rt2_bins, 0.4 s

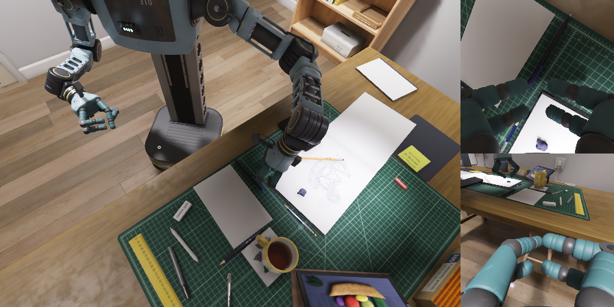R 400 -49 85, 45 86 -23, 89 -43 13, 0, tips 1 0 132, 19 13 106, -19 12 106, -19 -12 106. L 469 437 59, 14 -27 -95, -96 21 -20, 20, tips 19 18 109, 19 -18 109, -19 -18 109, -19 18 109. Camera 763 363 675, -49 -5 -87, -15 99 3

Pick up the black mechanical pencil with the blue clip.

0 128 128 128 128 128 128 255 128 128 128 128 128 128 128 128 128 128 128 128 121 110 121 155 138 81 210 128 128 128 128 128 128 128 128 128 128 128 128
